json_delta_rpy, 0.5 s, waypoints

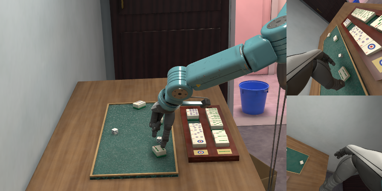R 469 24 1391, 0 0 -100, 100 0 0, 96, tips 15 -12 123, 21 106 124, 4 106 125. L 434 489 862, 16 14 -98, -64 77 0, 37, tips 15 -11 124, 15 -83 126, 6 -44 74. Base. Camera 33 1584 1424, 35 -87 -35, -93 -36 -5

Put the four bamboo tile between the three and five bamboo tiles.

{"right": {"position": {"x": -0.1, "y": 0.3, "z": 0.0}}, "left": {"position": {"x": -0.3, "y": -0.1, "z": -29.1}, "rotation": {"roll": -0.5, "pitch": -0.2, "yaw": 0.0}, "grip": 0.27, "thumb": {"thumb_x": 0.0, "thumb_y": -7.0, "thumb_z": 0.0}, "index": {"index_x": 0.0, "index_y": 9.2, "index_z": 0.0}, "middle": {"middle_x": 0.0, "middle_y": 0.0, "middle_z": 0.1}}}
